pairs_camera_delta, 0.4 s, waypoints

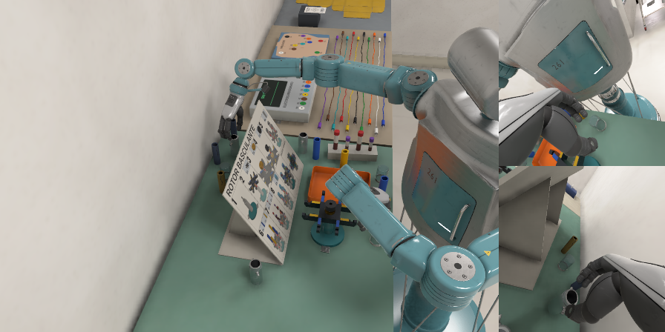R -57 -120 1481, 4 75 66, -61 54 -58, 45, tips 15 17 124, 24 77 125, 6 77 125. L 317 145 1095, 6 73 68, -80 44 -41, 41, tips 15 -19 124, 23 -74 125, 6 -75 125. Base. Camera 1020, -6 -73 -68

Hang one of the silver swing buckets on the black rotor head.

R: position x=+0 y=+15 z=+13 grip=-6 thumb thumb_x=+0 thumb_y=+4 thumb_z=+0 index index_x=+0 index_y=-3 index_z=+0 middle middle_x=+0 middle_y=-4 middle_z=+0 | L: grip=+1 thumb thumb_x=+0 thumb_y=+0 thumb_z=+0 index index_x=+0 index_y=+0 index_z=+0 middle middle_x=+0 middle_y=+0 middle_z=+0 | base forward=+0 left=+0 turn_left=+0.0
